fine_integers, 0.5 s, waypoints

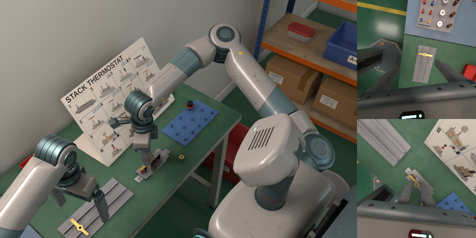R 491 21 73, -1 0 -100, 70 -71 0, 27. L 425 299 171, 0 0 -100, 90 43 0, 128. Base. Camera -79 407 1026, 49 -46 -74, -69 -72 -1
49082,2074,7336,-29055,-11871,68,2743,42490,29861,17096,-16721,-26578,62,12800,0,0,0

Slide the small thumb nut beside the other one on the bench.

49113,2095,7350,-29059,-11873,89,1043,42497,29843,17094,-16721,-26579,59,12800,2,-4,3
